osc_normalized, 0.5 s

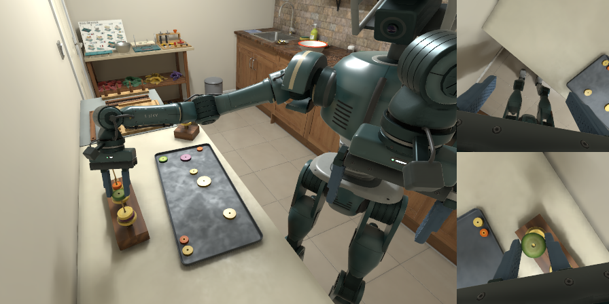R 570 -497 182, 28 25 -93, 66 -75 0, 37. L 474 81 403, 0 0 -100, 0 -100 0, 110. Base. Camera 807 68 690, -65 -49 -57, -60 80 0

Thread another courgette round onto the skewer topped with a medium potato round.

[0.006, 0.001, -0.137, 0.000, 0.000, 0.000, 0.36, 0.000, 0.000, 0.000, 0.000, 0.000, 0.000, -1.00, 0.000, 0.000, 0.000]
